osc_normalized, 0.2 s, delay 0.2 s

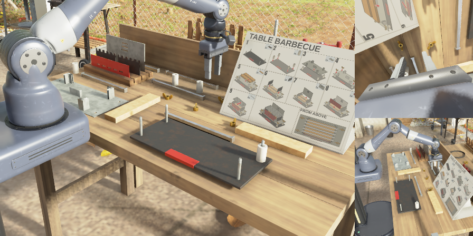R 643 -172 125, 0 -2 -100, -100 1 0, 45. Base. Camera -414 -871 582, 69 56 -45, 63 -77 2

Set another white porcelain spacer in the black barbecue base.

[0.167, 0.237, -0.098, 0.000, 0.000, 0.000, 0.18, 0.000, 0.000, 0.000]
